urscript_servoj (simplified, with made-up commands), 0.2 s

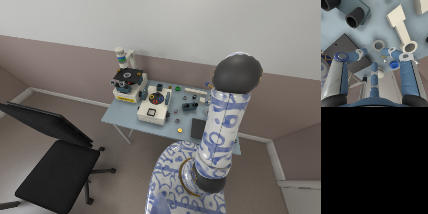R joints -15 28 -36 104 21 54 38, 496 -96 131, 0 1 -100, 38 -92 -1, 40, tips 0 -28 147, 24 14 146, -24 14 147. Torso joints 463. Base. Camera 10 165 716, 55 11 -83, 19 -98 0
servoj([-0.2676, 0.4947, -0.6274, 1.8226, 0.3665, 0.9448, 0.6568])
rq_move(184)
set_thumb([0.000, -0.028, 0.147])
set_index([0.024, 0.014, 0.146])
set_middle([-0.024, 0.014, 0.147])
set_torso([0.463])
set_base([0.000, 0.000, 0.0000])

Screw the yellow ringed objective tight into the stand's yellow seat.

servoj([-0.1689, 0.5515, -0.6477, 1.8068, 0.4144, 0.9214, 0.6648])
